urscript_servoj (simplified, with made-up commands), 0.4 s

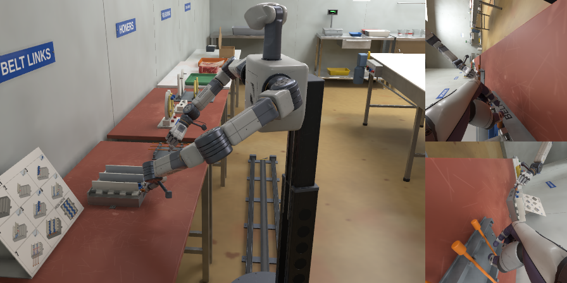R joints -33 82 -10 100 156 -16 -146, 416 -451 40, 53 -17 -83, 31 95 0, 7, tips 15 31 124, 15 63 125, 6 43 74, -10 40 66, -21 40 59. L joints 70 28 -108 73 -30 36 29, 553 4 50, 47 -49 -73, 72 69 -1, 4, tips 16 -34 124, 15 -61 125, 6 -43 74, -10 -40 66, -21 -39 59. Torso joints 878. Base. Camera 610 1558 848, -19 -91 -36, -98 20 0
right: servoj([-0.5816, 1.4384, -0.1831, 1.7367, 2.7232, -0.2728, -2.5436])
right: rq_move(236)
right: set_thumb([0.015, 0.031, 0.124])
right: set_index([0.015, 0.063, 0.125])
right: set_middle([0.006, 0.043, 0.074])
right: set_ring([-0.010, 0.040, 0.066])
right: set_little([-0.021, 0.040, 0.059])
left: servoj([1.2282, 0.4818, -1.8899, 1.2791, -0.5226, 0.6260, 0.4980])
left: rq_move(246)
left: set_thumb([0.016, -0.034, 0.124])
left: set_index([0.015, -0.061, 0.125])
left: set_middle([0.006, -0.043, 0.074])
left: set_ring([-0.010, -0.040, 0.066])
left: set_little([-0.021, -0.039, 0.059])
set_torso([0.878])
set_base([0.000, 0.000, 0.0000])

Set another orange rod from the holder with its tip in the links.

right: servoj([-0.5153, 1.4151, -0.2397, 1.7231, 2.6581, -0.2790, -2.4941])
right: rq_move(245)
right: set_thumb([0.015, 0.036, 0.124])
right: set_index([0.015, 0.060, 0.125])
right: set_little([-0.022, 0.040, 0.059])
left: servoj([1.2271, 0.4757, -1.8861, 1.2628, -0.5211, 0.6323, 0.4936])
left: rq_move(220)
left: set_thumb([0.010, -0.024, 0.125])
left: set_little([-0.021, -0.039, 0.060])
set_base([0.000, 0.000, 0.0001])
